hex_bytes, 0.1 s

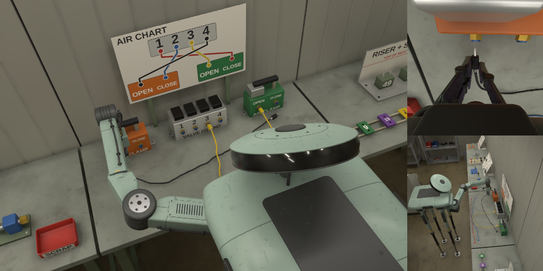R -389 1095 908, -1 100 2, 93 0 36, 14. Base. Camera 1996, -5 73 68, 100 7 0

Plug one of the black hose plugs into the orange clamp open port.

8138097F6800800800FFF800800800
